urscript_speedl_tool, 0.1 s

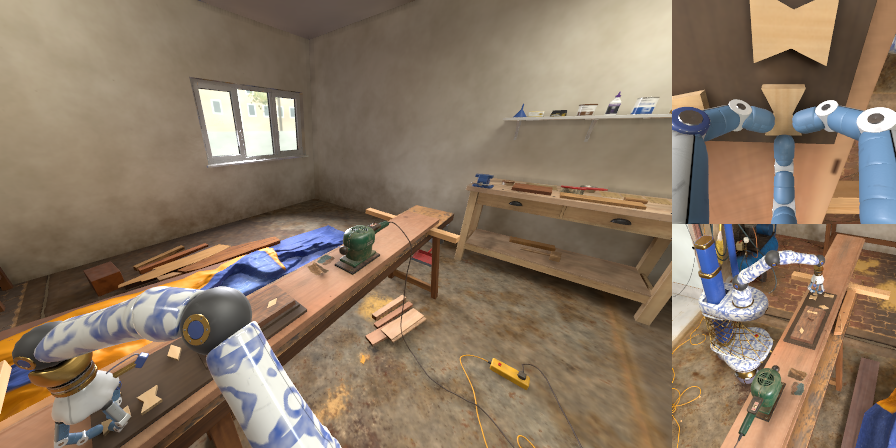R -496 596 277, 1 100 0, 34 0 -94, 16, tips 0 -17 132, 14 9 132, -13 8 132. Base. Head -49 23. Camera 684, 0 39 92, 100 0 0

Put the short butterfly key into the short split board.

speedl(in_tool([0.014, -0.006, -0.130, 0.00, 0.00, 0.09]), a=5)
rq_move(252)
set_thumb([0.000, 0.000, 0.000])
set_index([0.000, 0.000, 0.000])
set_middle([0.000, 0.000, 0.000])
set_base([0.000, 0.000, 0.00])
set_head([0.00, 0.00])
